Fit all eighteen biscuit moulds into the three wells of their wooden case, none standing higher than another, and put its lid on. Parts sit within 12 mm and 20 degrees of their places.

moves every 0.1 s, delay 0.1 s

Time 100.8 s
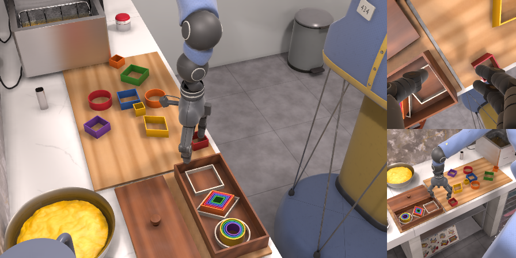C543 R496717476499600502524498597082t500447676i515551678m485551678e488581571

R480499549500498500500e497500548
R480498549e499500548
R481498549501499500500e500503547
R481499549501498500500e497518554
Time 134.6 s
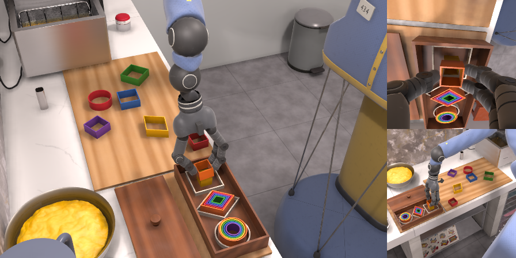C543 R505718455517597482593490536038t500470677i515530678m485530678e483596573

R505503498502500505500
R505505498503501507500
R505508500504501508500
R503510500503501506500
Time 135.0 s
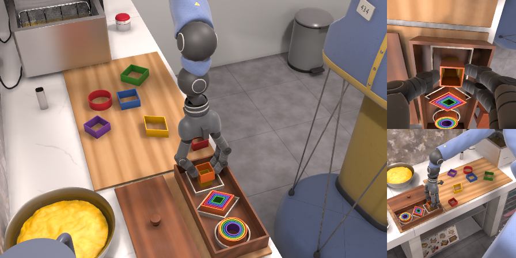C543 R506721455510598485594496535038t500470677i515530678m485530678e484595569

R502511500502500504500
R501510501
R501506500
R501502500
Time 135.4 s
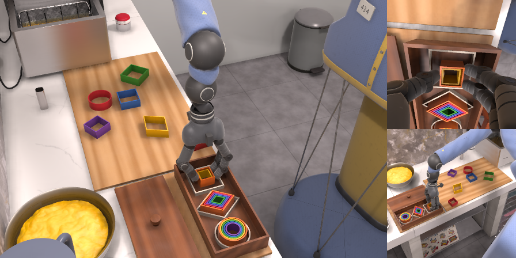C543 R506726455505599488594499535038t500470677i515530678m485530678e485596563

hold
hold
hold
Rt500502499i500498499m500499500
Rt500499500i500499500m500499500
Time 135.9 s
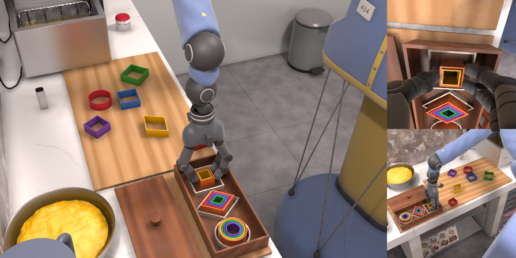C543 R506726455505599488594500535038t500470677i515530678m485530678e485596563

Rt500499500i500502500m500501500
Rt500498500i500503500m500503500
Rt500498500i500503500
hold
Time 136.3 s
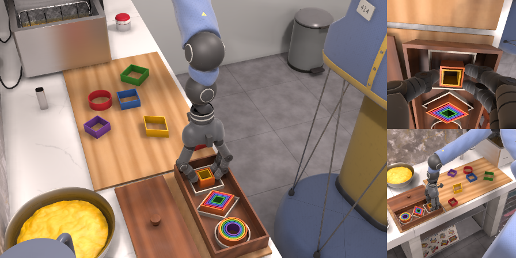C543 R506726455505599488594500535042t500467677i515532678m485532678e485596563

hold
Rt500499500
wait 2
R502494499t500492500i500508500m500508500
R501488500e501493503
R501480505m500507500e502486508
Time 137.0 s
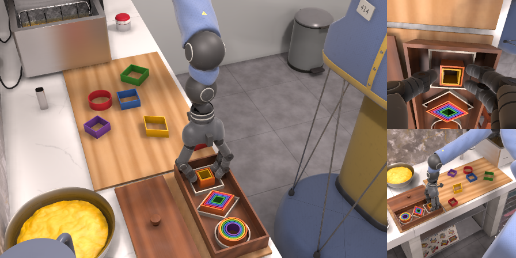C543 R506724455505599487594500535056t500460677i515538678m485538678e485594564

R500475513501499500500t500497500
R498479528503498501500
R495488542504497501500
R495495550505496501500e499490532
